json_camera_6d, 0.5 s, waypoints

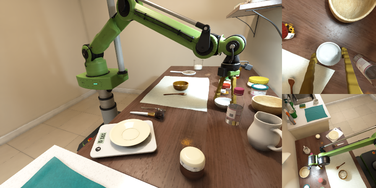R 392 39 640, 10 91 40, 21 37 -90, 86. Camera 357, -10 -91 -40
{"arm": {"position": [0.392, 0.039, 0.640], "rotation": [0.973, -0.172, 0.157, 0.212, 0.375, -0.903], "gripper": 0.086}}

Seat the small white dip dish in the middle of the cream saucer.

{"arm": {"position": [0.387, -0.010, 0.620], "rotation": [0.973, -0.172, 0.157, 0.212, 0.374, -0.903], "gripper": 0.076}}
